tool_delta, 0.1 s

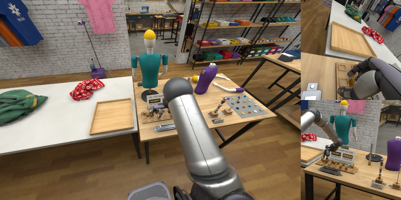R 39 583 411, -14 95 -28, -90 0 44, 18, tips 13 18 104, 12 61 106, 5 36 62, -9 34 56. Camera 663, 0 72 70, 100 0 0

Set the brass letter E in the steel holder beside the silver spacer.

R487521497509480460499t500500500i500500500m500500500r500500500
